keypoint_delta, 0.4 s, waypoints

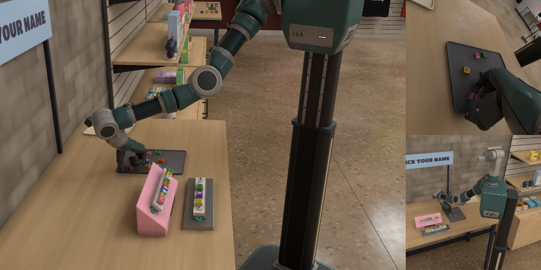R -225 676 1224, -2 100 -2, 64 3 77, 5, tips 18 31 107, 18 60 109, 6 44 73, -10 40 66, -21 39 59. Base. Camera 678, 1 41 91, 100 -2 0

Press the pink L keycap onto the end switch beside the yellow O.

R500499500504501503497500495t503524486i505478485m500500495r500500496l501501496 B500500500
